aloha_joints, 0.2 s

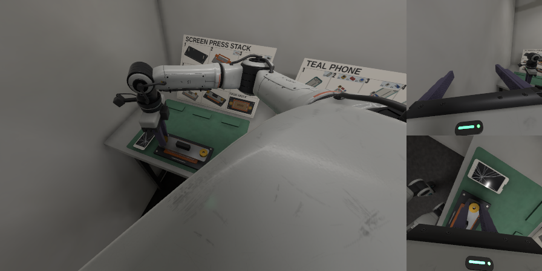R joints 72 35 -76 95 -105 94 12, 480 -162 49, 0 0 -100, 71 -70 0, 30. L joints 6 44 70 134 -80 89 -4, 361 385 427, 91 -41 -11, -41 -91 0, 128. Torso joints 346. Base. Head -42 52. Camera 125 -50 505, 45 -41 -79, -68 -74 0
[0.104, 0.768, 1.219, 2.341, -1.401, 1.551, -0.063, 1.00, 1.254, 0.618, -1.333, 1.666, -1.825, 1.640, 0.218, 0.24, 0.346, 0.000, 0.000, 0.000, -0.741, 0.914]

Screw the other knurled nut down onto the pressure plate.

[0.104, 0.768, 1.219, 2.341, -1.402, 1.551, -0.063, 1.00, 1.253, 0.619, -1.333, 1.666, -1.827, 1.640, 0.219, 0.18, 0.346, 0.000, 0.000, 0.000, -0.740, 0.914]
